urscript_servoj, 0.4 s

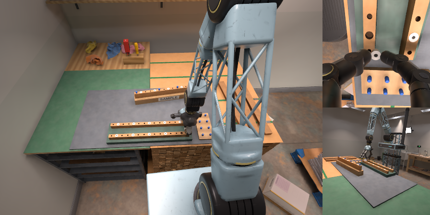R joints 0 32 -1 140 3 8 0, 470 -7 110, 1 0 -100, 100 -7 1, 13, tips 0 -20 176, 30 112 167, 0 17 178, -30 111 168. Torso joints 727. Camera 14 196 938, 60 -7 -80, -11 -99 0
servoj([0.0043, 0.5557, -0.0153, 2.4443, 0.0576, 0.1355, -0.0059])
rq_move(233)
set_thumb([0.000, -0.020, 0.176])
set_index([0.030, 0.112, 0.167])
set_middle([0.000, 0.017, 0.178])
set_ring([-0.030, 0.111, 0.168])
set_torso([0.727])

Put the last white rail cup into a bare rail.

servoj([-0.0444, 0.5761, -0.0068, 2.4650, 0.0799, 0.0972, 0.0268])
rq_move(255)
set_thumb([0.000, -0.017, 0.175])
set_index([0.030, 0.111, 0.167])
set_middle([0.000, 0.012, 0.177])
set_ring([-0.030, 0.117, 0.163])
